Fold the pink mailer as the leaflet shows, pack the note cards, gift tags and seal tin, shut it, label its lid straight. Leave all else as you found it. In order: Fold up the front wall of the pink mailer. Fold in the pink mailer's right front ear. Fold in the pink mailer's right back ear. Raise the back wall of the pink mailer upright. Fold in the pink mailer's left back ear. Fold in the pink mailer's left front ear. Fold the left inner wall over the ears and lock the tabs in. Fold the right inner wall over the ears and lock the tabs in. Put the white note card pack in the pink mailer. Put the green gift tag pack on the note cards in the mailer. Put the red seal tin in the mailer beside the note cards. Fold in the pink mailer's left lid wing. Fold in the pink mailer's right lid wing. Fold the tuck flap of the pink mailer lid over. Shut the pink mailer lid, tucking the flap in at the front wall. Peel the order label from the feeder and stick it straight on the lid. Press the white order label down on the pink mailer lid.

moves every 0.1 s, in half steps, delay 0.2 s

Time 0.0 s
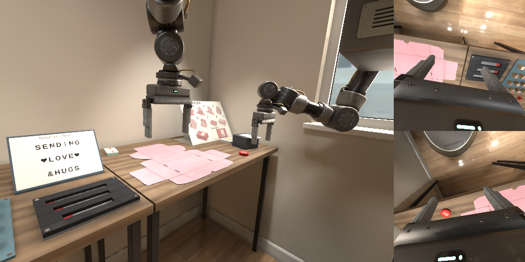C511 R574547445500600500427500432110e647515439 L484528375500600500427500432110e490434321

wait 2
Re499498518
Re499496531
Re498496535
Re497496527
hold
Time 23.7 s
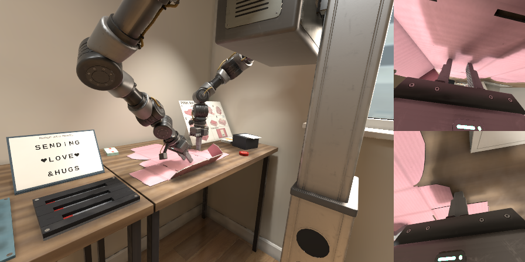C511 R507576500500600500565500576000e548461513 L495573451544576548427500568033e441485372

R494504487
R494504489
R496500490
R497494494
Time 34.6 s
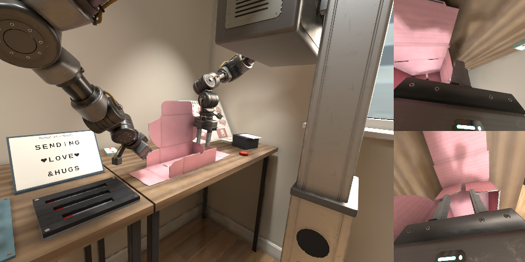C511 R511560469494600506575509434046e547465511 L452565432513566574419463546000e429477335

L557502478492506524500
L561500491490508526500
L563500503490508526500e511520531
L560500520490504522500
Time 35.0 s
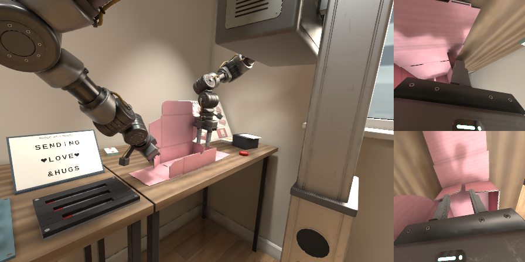C511 R511560469494600506575509434046e547465511 L461566427507570571426456550000e430480333

L556500533489502516500
L547500547490496512500
L534500555490494510500
L520502557490492510500
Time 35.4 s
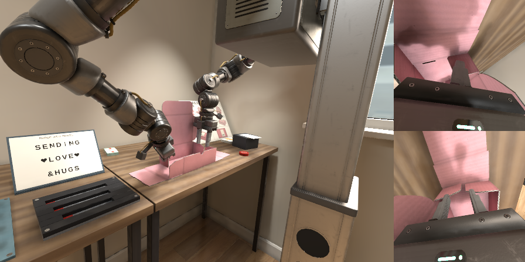C511 R511560469494600506575509434046e547465511 L473566429498575566435449556000e433484341

L506500558491492508500
L497502551491494508500
R504520499 L489502544493494505500
L489502530e505498532
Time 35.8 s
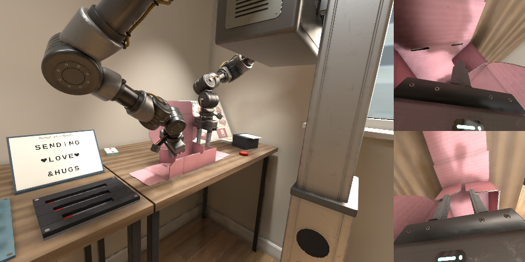C511 R511560469494600506575509434046e547465511 L478566440490579561436448556000e438488353

L491502520
hold
L497500507500500500500
hold
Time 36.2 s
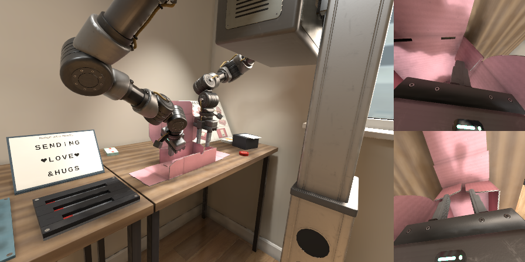C511 R511560469493600506575509434046e547465511 L476566446486580558435448556000e439488360

hold
L506500479504504497500
L510500452507506493500
L502500429510510490500
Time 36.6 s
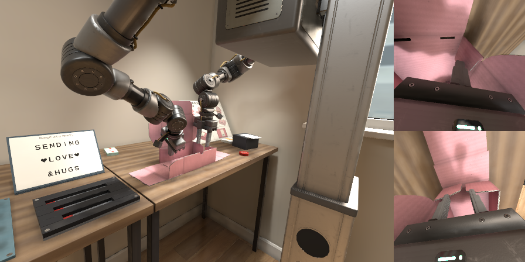C511 R511560469493600506575509434046e547465511 L476566446486580558435449556000e440488360

L485500423512510488500
L470498430499506484500e462462435
L465496439482500481500e458446469
L477486447472498478500
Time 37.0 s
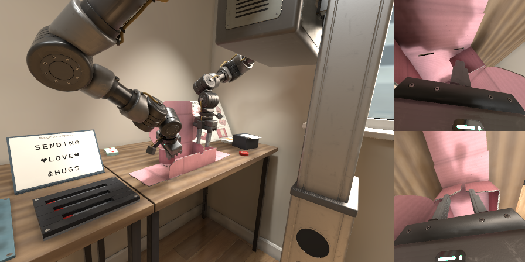C511 R511560469493600506575509434046e547465511 L476566432495577563435449557000e435486348

L496482440468498479500
L509478437468498479500
L511476435466496479500
L513476437466496479500
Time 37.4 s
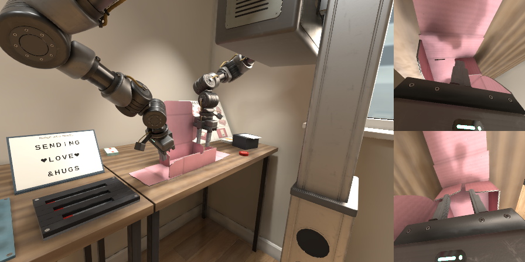C511 R511560469493600506575509434046e547465511 L473563420506587549429469563000e428476343

L515476436468498481500
L525482435480498487500e487476494
L535490433
L542502448
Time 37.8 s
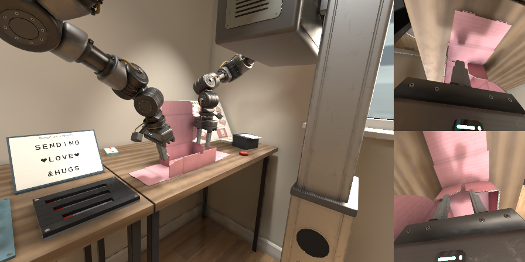C511 R511560469494600506575509434046e547465511 L476558407518593531425492566000e424468344

L544516470
L533536502
L519550525
L495542541
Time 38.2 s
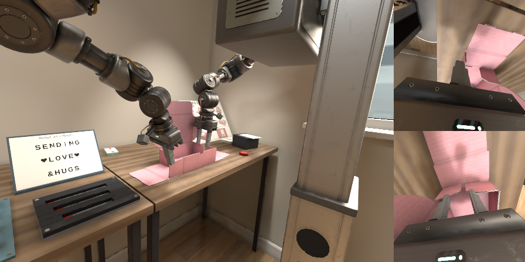C511 R511560469494600506575509434046e547465511 L484559398518594530425494565000e424470339

L474526547
L463508553
L465502555e495484543
L476498563e499488555
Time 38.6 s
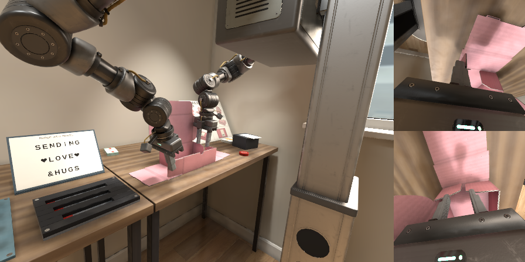C511 R511560469494600506575509434046e547465511 L483566406518594529425494565000e427475344

L489498567
L507500566
L521498561
L536500553
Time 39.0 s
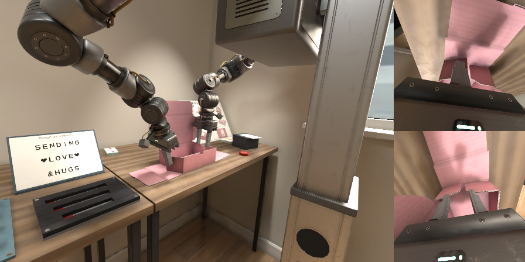C511 R511560469494600506575509434046e547465511 L479566418519594529425495566000e427473354

L546500545
L552502532
L554502519
L550502508e521512529
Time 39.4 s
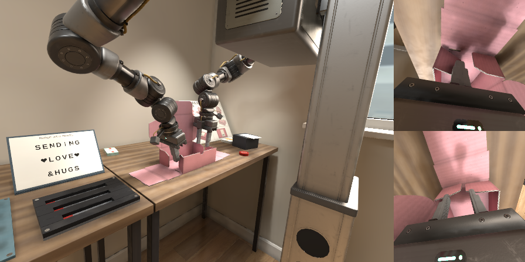C511 R511560469494600506575509434046e547465511 L486566427519594529425494566000e431476365

L542502499
L530502497
L519504495
L510502498
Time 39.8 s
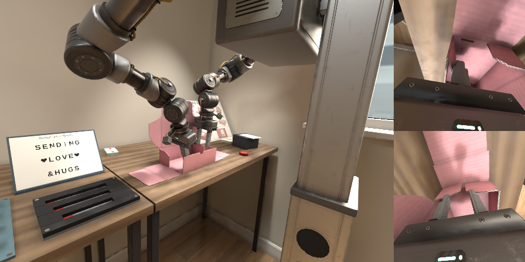C511 R511560469494600506575509434046e547465511 L495566428518594529425494565000e435478371

hold
hold
hold
L474500504
L446500505
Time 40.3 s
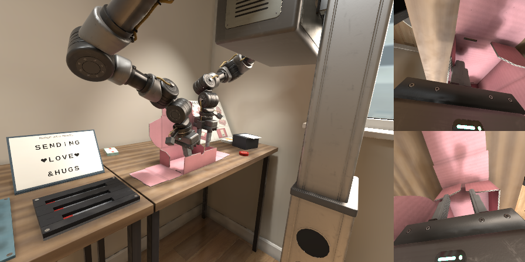C511 R511560469494600506575508435046e547465511 L497566428518594529425494565000e436479371

L424500495
L423500477
L434500459
L448500448500506500500e470478442
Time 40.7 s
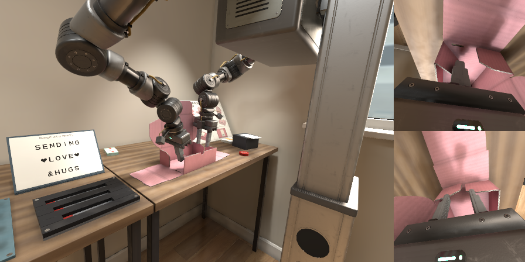C511 R511560469494600506575509434046e547465511 L487566427518594529425494565000e433477368

L452498443497530507500
L441494443496556513500
L436490446495570517500
L432490445495574519500
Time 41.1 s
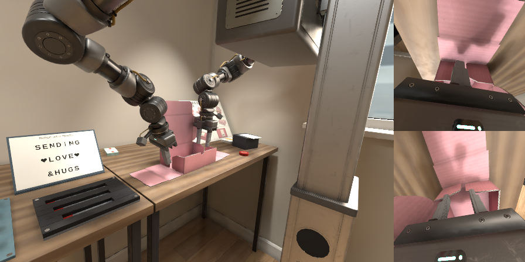C511 R511560469494600506575509434046e547465511 L476565416519595526434493574000e427472357

L434490446495574519500e477448498
L434490448495576519500e480450499
L437492450495576517500e482452501
L439500454495574517500
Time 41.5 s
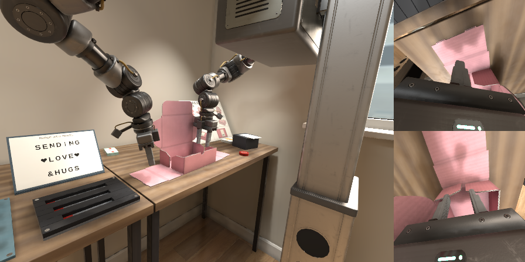C511 R511560469494600506575509434046e547465511 L464563405517597514479489597000e421462354

L449524464495574519500
L466546478495574519500
L483554495495576519500e518534533
L493544505495570517500e521534537
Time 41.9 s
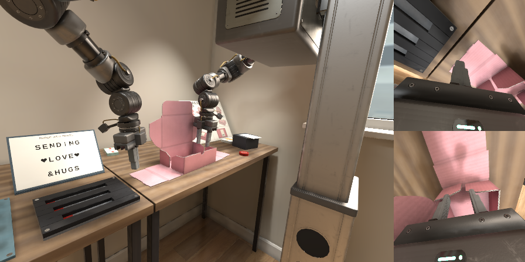C511 R511560469494600506575509434046e547465511 L453565396509599504531493595000e419455354

L499528506496546513500
L499510504499520506500
hold
L498500502
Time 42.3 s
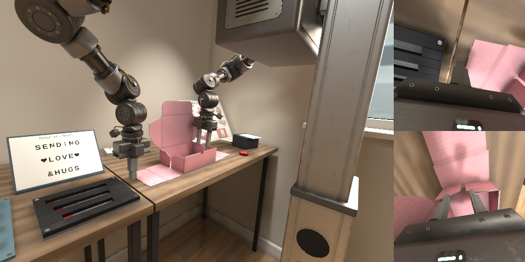C511 R511560469493600506575509434046e547465511 L451572397500600500565500576000e422460361

hold
hold
L506510501500498500500
R504518501 L510518498500496500500
L510520498
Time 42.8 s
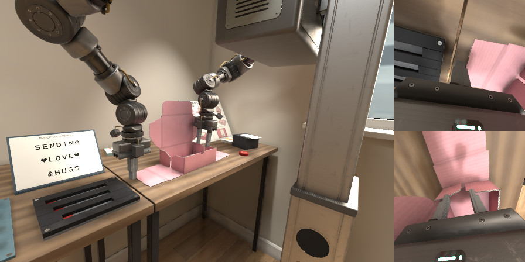C511 R511560469494600506575509434046e547465511 L451572396500600500566500575000e422460361

L505514503
L505508507
L506504509
L506502509
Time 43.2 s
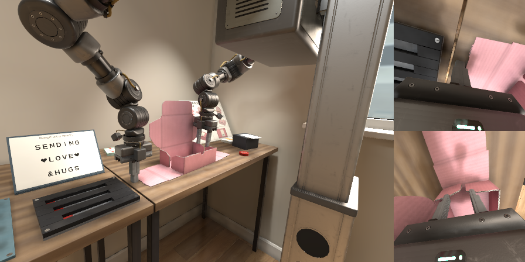C511 R511560469494600506575509434046e547465511 L453575396500600500565500576000e424463362

L506502509
L505500507
L503496506
L501492504
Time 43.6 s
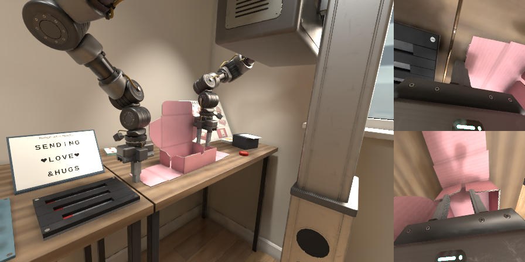C511 R511560469494600506575509434046e547465511 L454576397500600500565500576000e424464363

L501488504
L501484504
L501480504
L503476506
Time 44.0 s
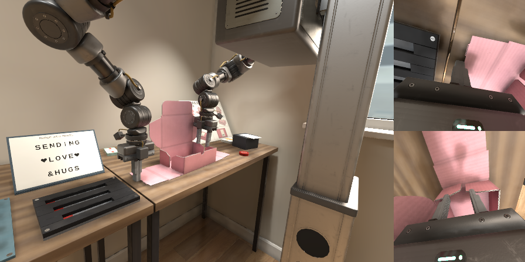C511 R511560469494600506575509434046e547465511 L454574398500600500565500576000e424463363

L503470508
L506466509
L508464513502500498500
L513464518505500495500
